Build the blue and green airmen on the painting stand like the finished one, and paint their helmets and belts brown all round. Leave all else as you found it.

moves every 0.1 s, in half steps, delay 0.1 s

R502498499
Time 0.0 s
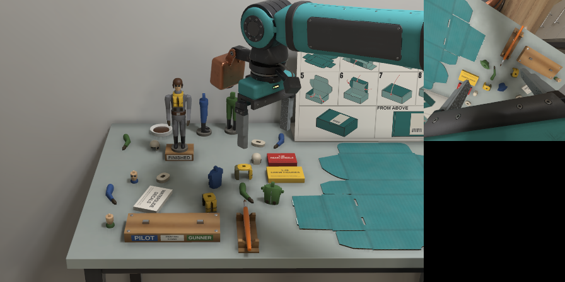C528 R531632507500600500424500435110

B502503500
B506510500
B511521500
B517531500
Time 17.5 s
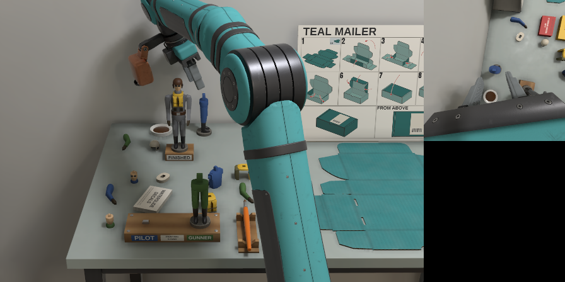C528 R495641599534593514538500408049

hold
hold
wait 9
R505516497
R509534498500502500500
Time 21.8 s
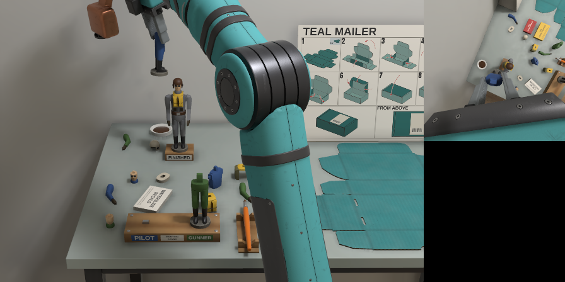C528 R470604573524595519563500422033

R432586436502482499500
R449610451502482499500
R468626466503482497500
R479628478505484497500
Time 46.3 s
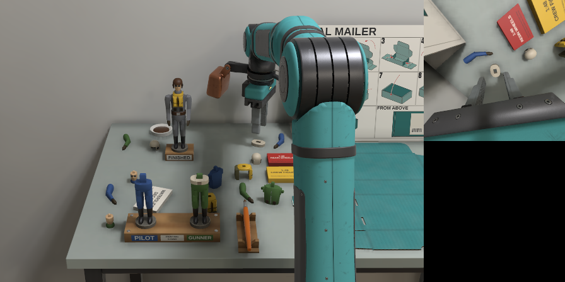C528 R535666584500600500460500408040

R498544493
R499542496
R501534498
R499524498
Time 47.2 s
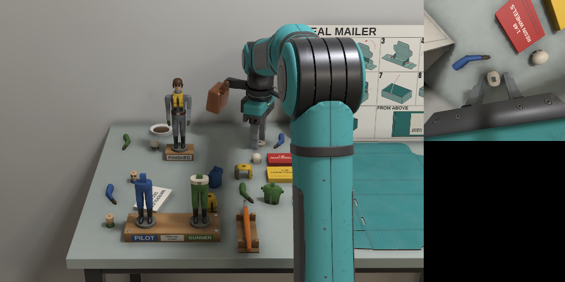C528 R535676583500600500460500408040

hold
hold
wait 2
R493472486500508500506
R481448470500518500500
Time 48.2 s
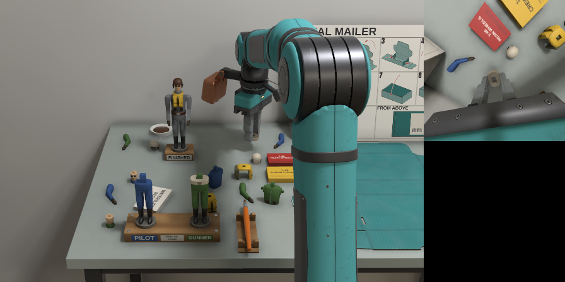C528 R527665571500600500436500423025

R432454399499582502500
R437458404498584501500
R440460409498584501500
R439462411498584499500
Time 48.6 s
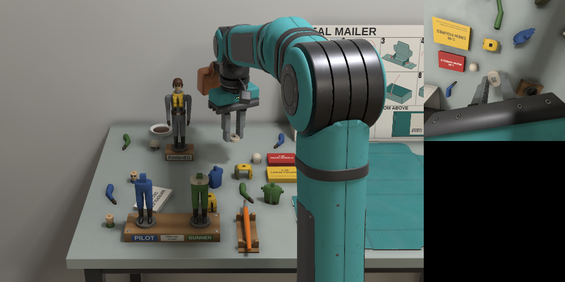C528 R514657553500600500406500467025

R441462411500584500500
R443462412500584500500
R443462412500584500500
R443464414500584500500
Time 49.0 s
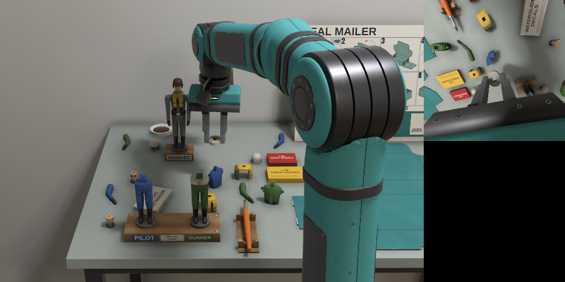C528 R504650537500600500402500521025

R441464411500584500500
R441462411499582502500
R438462407498582501500
R437462404498584501500
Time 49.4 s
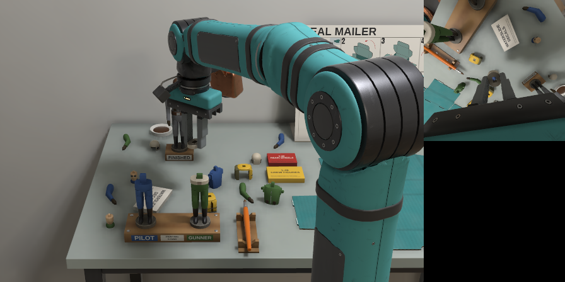C528 R493644521500600501427499568025

R434460399498584501500
R431458396499582502500
R432460399500572500500
R438464408498562499500
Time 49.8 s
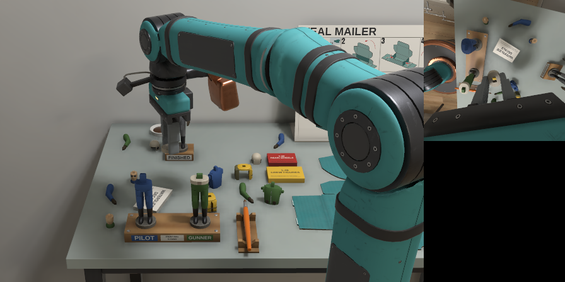C528 R480637502500600501473499596025

R453472429498544501500
R468480452498528501500
R485488473
hold
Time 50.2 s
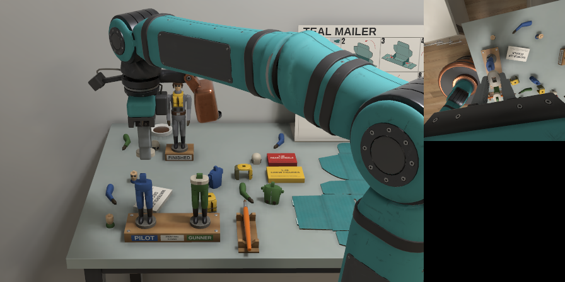C528 R472632490500600500499500600025

R499498498
hold
R501498498500502500500
hold
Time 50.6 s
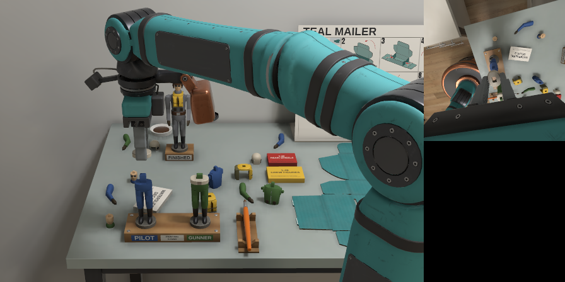C528 R471632489500600500500500600025

hold
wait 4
R502500501
hold
hold
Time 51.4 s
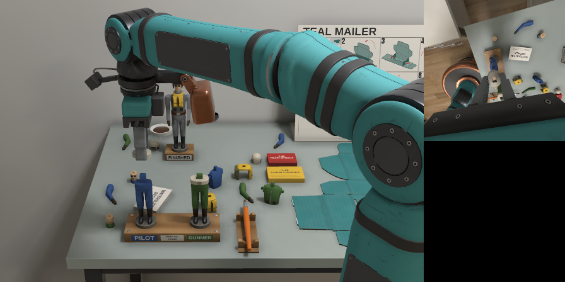C528 R471632489500600500501500600025

R502498499
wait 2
R501516496501498502500
R499536496
R499546496
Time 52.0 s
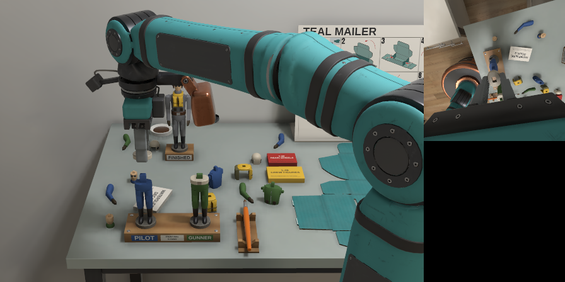C528 R471635489499600500500500600025

R501544498
R501536498
R501530498
R501526498
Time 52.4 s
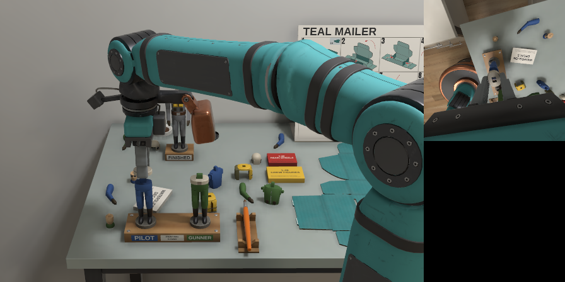C528 R471643489499600500500500600025

R502524499
R502516499
hold
hold
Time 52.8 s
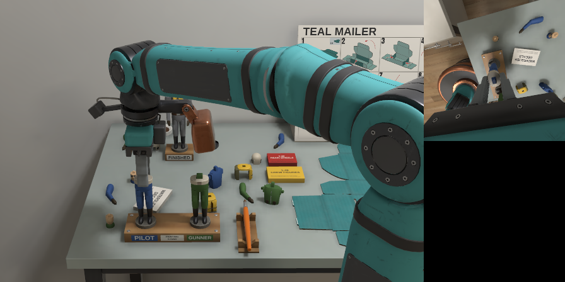C528 R471646489499600500500500600025

R501498498500500500512
hold
hold
R502498499
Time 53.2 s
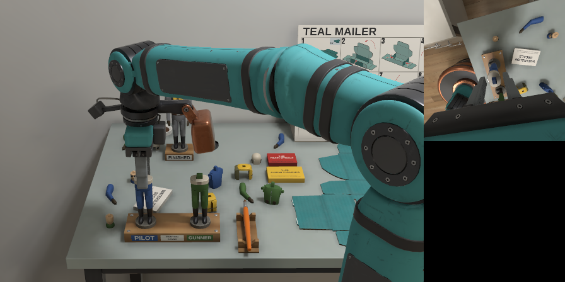C528 R471647489499600500500500600037

R502494499
R504472499500496500500
R511446497502490501500
R545436485504468499500
R582446474509446498488
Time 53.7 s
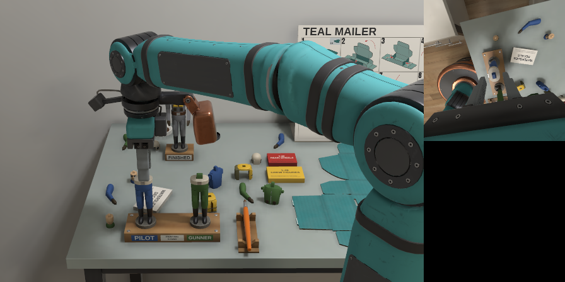C528 R474639488499600501492499600037

R606472469514428495500
R611496472518422495500
R606516477519420493500
R601526480522420489500
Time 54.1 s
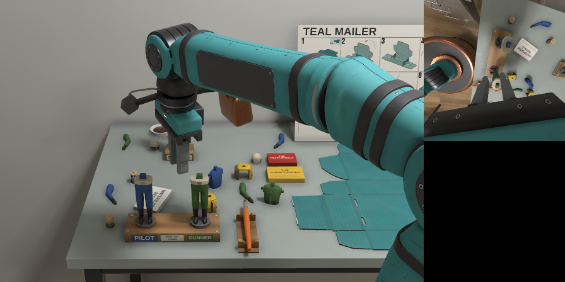C528 R494637483499599511446491584025

R598536483523422485500
R595544486523422483500
R591558494524422482500
R583570500524424480500
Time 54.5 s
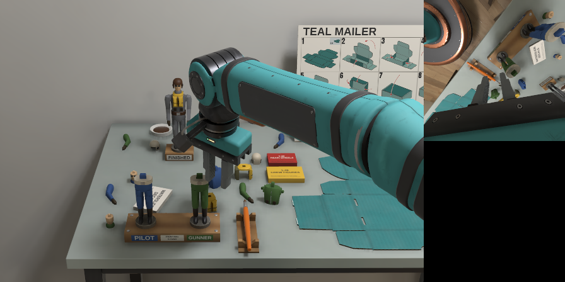C528 R511645481499597524411488544025

R570580511525432478500
R553584519522442479500
R534572522517456484500
R518554517511472489500
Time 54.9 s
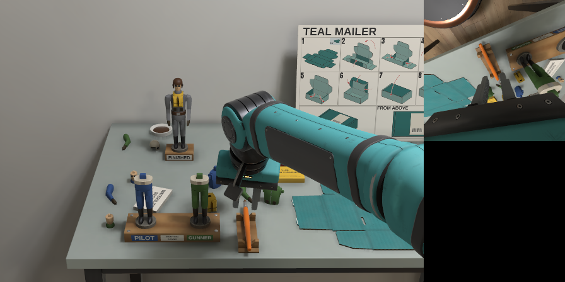C528 R522660483499593537400497506025

R507528512506486493500
hold
hold
hold
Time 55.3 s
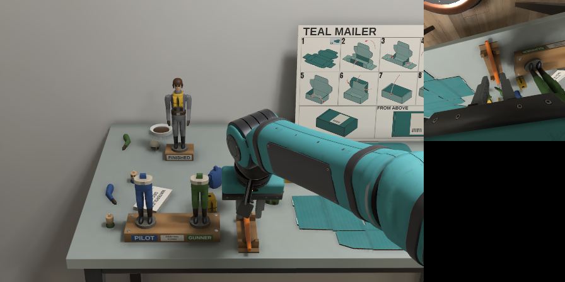C528 R523664485500592539400500499025

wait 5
R498516506
R496534514500502500500
R497546518
R499544518
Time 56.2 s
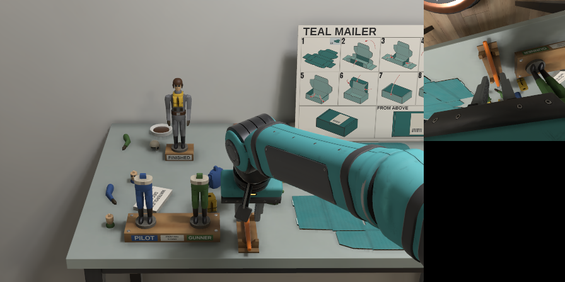C528 R522669487500592539400500500025

R500534515
R499522510
R501512504
hold
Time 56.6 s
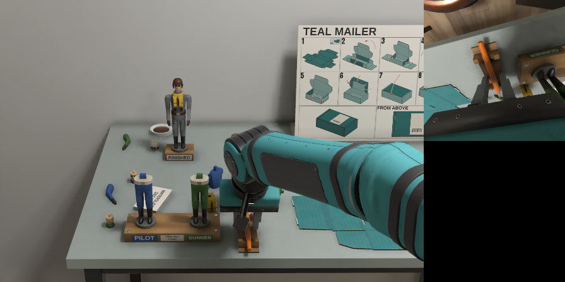C528 R522674489500592539400500500025

hold
hold
R501498498500500500475
hold
hold
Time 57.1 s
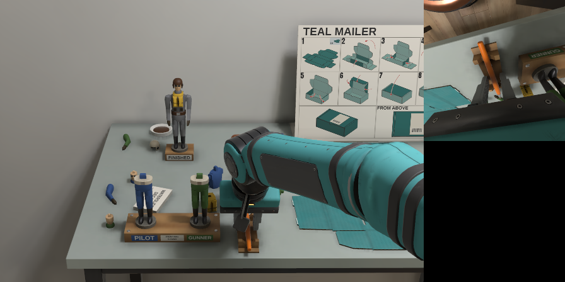C528 R522674489500592539400500500010

hold
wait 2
R500468500499502502500
R499436504499504502500
R491400516496510505500
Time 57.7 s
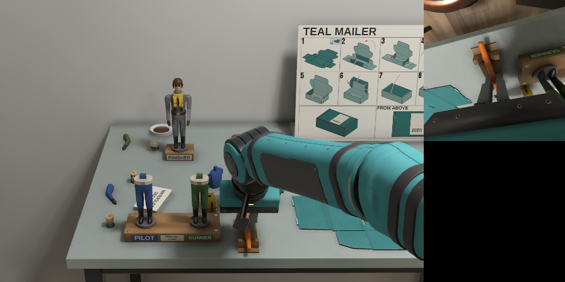C528 R522671489500592539400499501009

R481384532494514507500
R467380553491520510500
R456386569491522510500
R449398581491524512500
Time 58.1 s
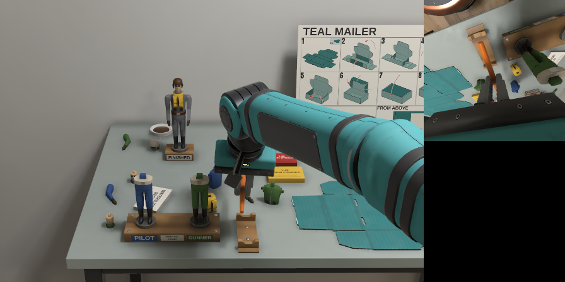C528 R518650496499594535401495511009

R442406590491526512500
R439416595491528512500
R435424601491530512500
R434432604491530512500
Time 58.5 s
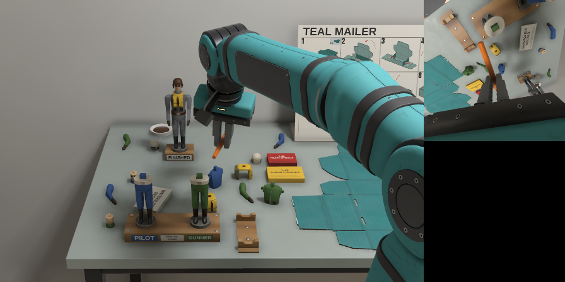C528 R507633513498596529405489528009

R431438608490532514500
R430446612490532514500
R428454613491534512500
R427462615491534512500
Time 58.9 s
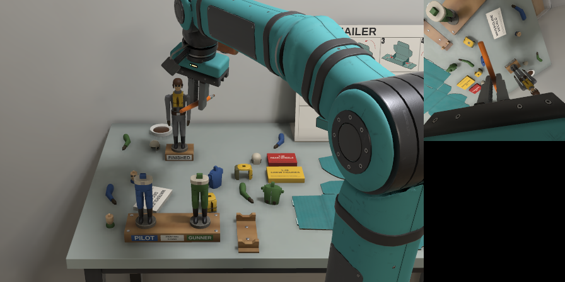C528 R494622533495597523414484548009

R425470616491534512500
R425480616491534512500
R422492618491534512500
R422504618492532512500
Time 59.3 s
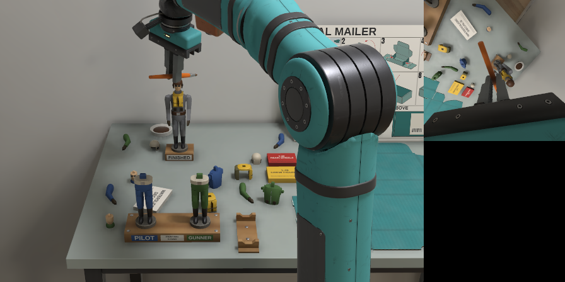C528 R480617555493598518428482567009

R425518616493532511500
R428536611493532511500
R430554605493532511500
R437576595493530511500
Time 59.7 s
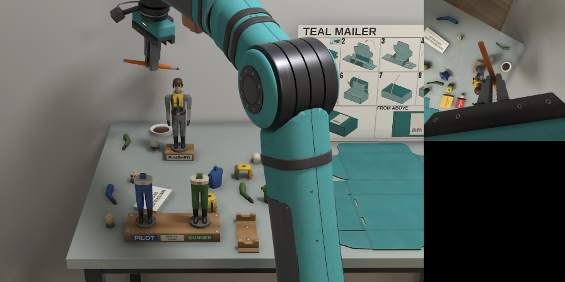C528 R466622577490598514445482582009

R444594584494528509500
R457610567494526507500
R466622549496524507500
R477624531496522507500
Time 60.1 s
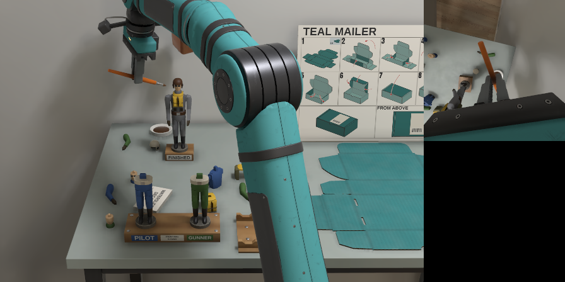C528 R456640593487598512462484591009

R487620517498518506500
R494596507499512504500
R498572499499508502500
R499542498
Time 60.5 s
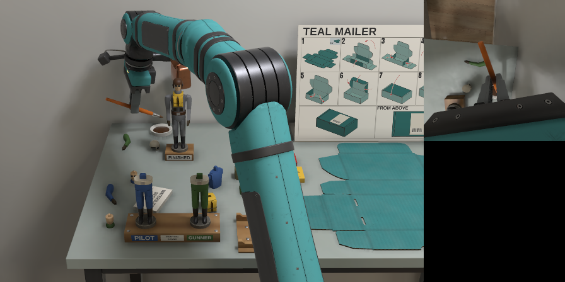C528 R453662596485598511472485595009

R499524498
hold
hold
R501500498
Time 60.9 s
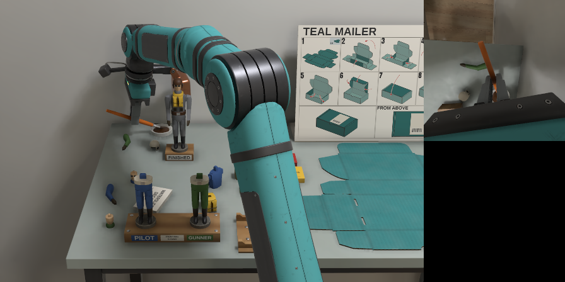C528 R453666596485598512473485595009

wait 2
R501470496
R501436496498504499500
R505394491496510499500
R506372485494518498500
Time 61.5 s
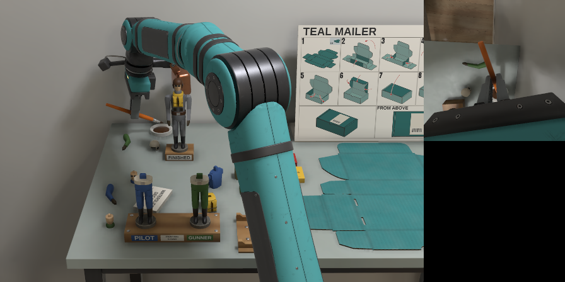C528 R453657596486598511476486596009

R509362474492524498500
R512362462493526496500
R519368445491528495500
R525376430491530495500
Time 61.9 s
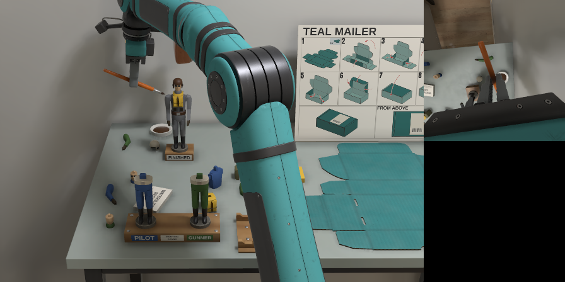C528 R456632590489599508492491599009

R534390412489532495500
R538408396489534493500
R543430381490536491500
R546450369490536491500
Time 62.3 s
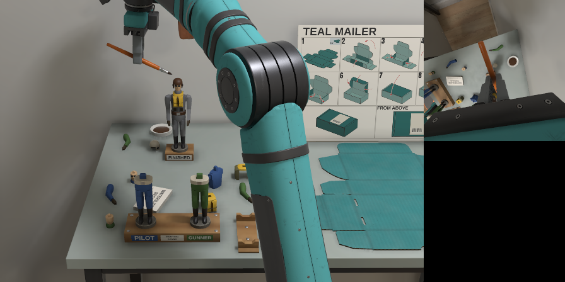C528 R463614572495600504514497599009

R547474364490536491500
R550492362492536492500
R550512362492536492500
R549528364492534492500
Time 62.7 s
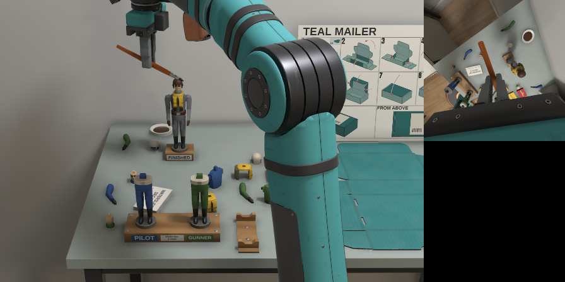C528 R472612547500600500537500593009

R546542368492532492500
R545556373492532492500
R543568379494530492500
R540580391496528493500
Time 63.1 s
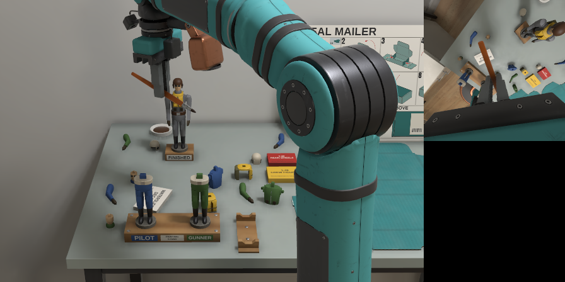C528 R480622523505600495556502583009

R533588408496524493500
R525590430498520493500
R516574457497514495500
R508554477499510498500
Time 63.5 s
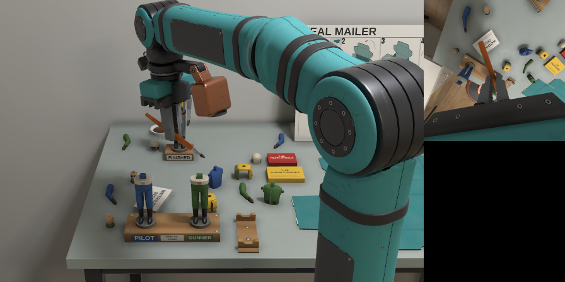C528 R486638510508599493567500574009

R503528490
hold
hold
hold
